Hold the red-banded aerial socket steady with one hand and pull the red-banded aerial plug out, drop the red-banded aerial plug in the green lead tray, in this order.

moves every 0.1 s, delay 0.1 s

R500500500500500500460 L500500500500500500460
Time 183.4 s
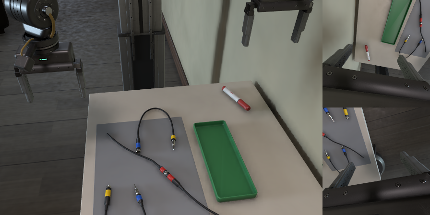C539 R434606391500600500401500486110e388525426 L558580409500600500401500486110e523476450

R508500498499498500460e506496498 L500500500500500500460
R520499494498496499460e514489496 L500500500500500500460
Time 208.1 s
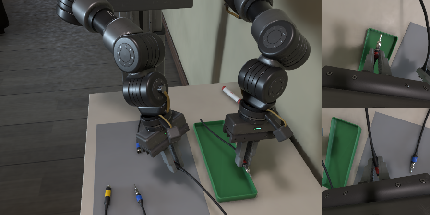C539 R504643367532593482425513435011e447564429 L543640368496599485402493479012e546562441

R500524500 L500529502500500500500
R501522500 L500528503
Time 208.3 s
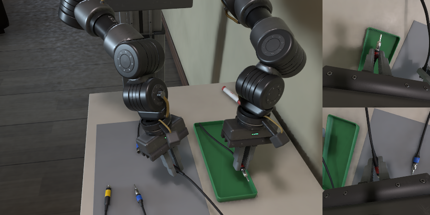C539 R504647367532593482425513435011e448567430 L543645368496599486402493479012e547566442

R500517500e506511504 L499523504
R499513500e504508503 L499518503
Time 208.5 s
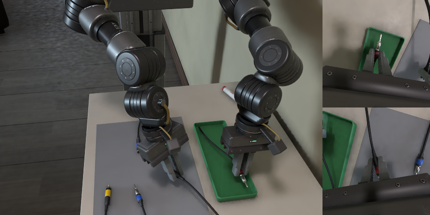C539 R505651367532593482425513435011e450570431 L543650369496599486402493480012e547569442

R500510501e503507503 L500514502
R500507501 L500509500
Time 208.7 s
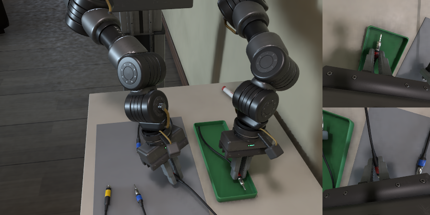C539 R504654367532593482425513435011e451571432 L543654370496599486402493479012e547571442

R500503500
hold
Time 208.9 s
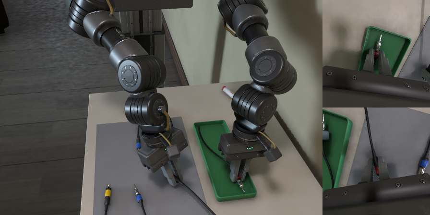C539 R505655367532593482425513435011e451572432 L543655369496599486402493479012e548572443

hold
hold
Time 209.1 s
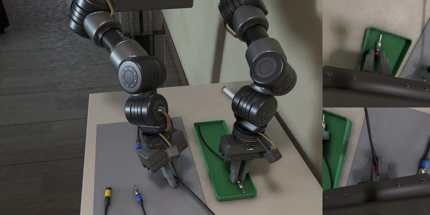C539 R505655367532593482425513435011e451572432 L543655369496599485402493479012e548572443

hold
R500499500500499500516 L500500500500500500517
hold
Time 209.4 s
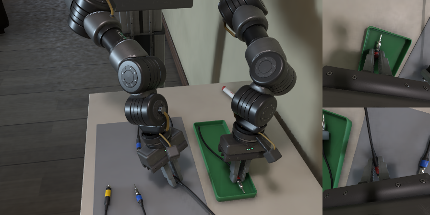C539 R505655367532593482425513435011e451572432 L543655369496599485402493479012e548572443

hold
R500500500 L500499501
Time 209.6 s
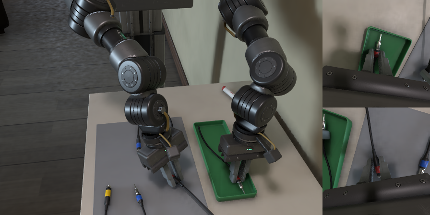C539 R505655367532593482426513434027e451572432 L543655369496599485402493479027e548572443

hold
hold
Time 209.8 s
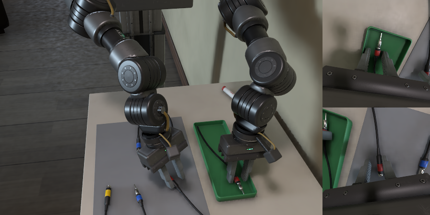C539 R504655367532593482426513434027e452572432 L543655370496599485402493479029e548572443

R500495501 L500495500
R499487501 L500487501
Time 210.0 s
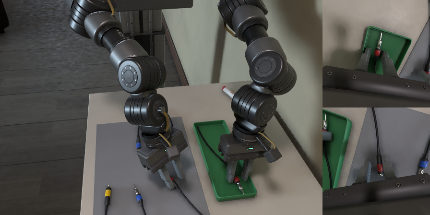C539 R504655367532593482426513434027e451571432 L543655370496599485402493479029e547572443

R498474501 L501475503e487476496
R496463502 L501463506
